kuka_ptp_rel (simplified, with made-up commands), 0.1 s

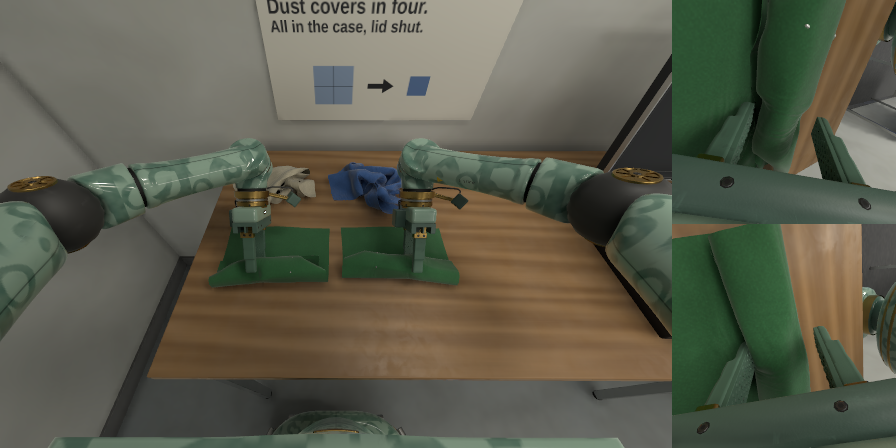R joints 85 24 -99 67 157 -126 -2, 440 -165 35, -66 1 -75, -75 0 66, 56. L joints 83 25 -95 67 156 -131 2, 440 173 36, -66 0 -75, -75 -1 66, 57. Torso joints 288. Base. Head 0 52. Camera 162 0 516, 62 0 -78, 0 -100 0

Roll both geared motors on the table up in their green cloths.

R: PTP_REL {A1 0.34, A2 1.12, A3 0.76, A4 2.51, A5 -2.42, A6 1.74, A7 0.31}
R: GRIP(60.0)
L: PTP_REL {A1 0.19, A2 0.88, A3 0.81, A4 1.97, A5 -2.05, A6 1.32, A7 0.17}
L: GRIP(61.1)
